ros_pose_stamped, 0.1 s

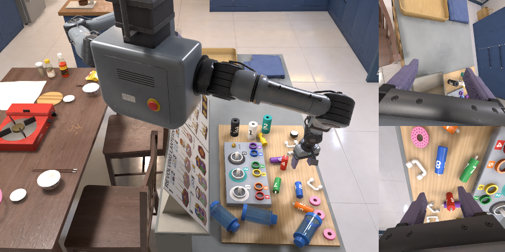R 336 -517 166, 13 7 -99, -62 79 -3, 65. L 614 247 459, 55 -33 -76, 5 -90 43, 94. Base. Camera -821 -551 1304, 68 34 -65, 43 -90 -2
right_pose: {position: {x: 0.3360, y: -0.5169, z: 0.1661}, orientation: {x: -0.327, y: 0.942, z: 0.011, w: 0.071}}
right_gripper: {position: 0.0650}
left_pose: {position: {x: 0.6144, y: 0.2468, z: 0.4588}, orientation: {x: 0.934, y: 0.089, z: 0.277, w: 0.205}}
left_gripper: {position: 0.0940}
base: {forward: 0.0000, left: 0.0000, turn_left: 0.000}

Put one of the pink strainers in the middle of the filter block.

right_pose: {position: {x: 0.3077, y: -0.5634, z: 0.1435}, orientation: {x: -0.272, y: 0.962, z: 0.008, w: 0.039}}
left_pose: {position: {x: 0.6146, y: 0.2469, z: 0.4589}, orientation: {x: 0.934, y: 0.089, z: 0.277, w: 0.205}}
base: {forward: -0.0001, left: 0.0001, turn_left: 0.000}
